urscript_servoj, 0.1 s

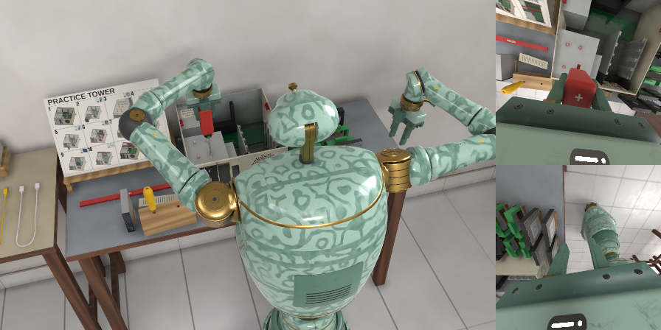R joints 71 92 -54 123 -111 118 64, 321 -389 1081, -6 20 -98, -94 -33 -1, 38. L joints 123 38 -110 92 129 -95 82, 549 208 1128, 22 1 -98, 3 -100 0, 42. Torso joints 345. Base. Camera -829 280 2238, 70 -10 -70, -20 -98 -6
servoj([1.2477, 1.6122, -0.9338, 2.1516, -1.9363, 2.0545, 1.1191]) # right
rq_move(168) # right
servoj([2.1536, 0.6599, -1.9122, 1.6122, 2.2590, -1.6608, 1.4278]) # left
rq_move(158) # left
set_torso([0.345])
set_base([0.000, 0.000, 0.0000])

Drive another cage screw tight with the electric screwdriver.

servoj([1.2488, 1.6081, -0.9318, 2.1500, -1.9395, 2.0600, 1.1189]) # right
servoj([2.1415, 0.6618, -1.9148, 1.6092, 2.2584, -1.6557, 1.4198]) # left
rq_move(182) # left
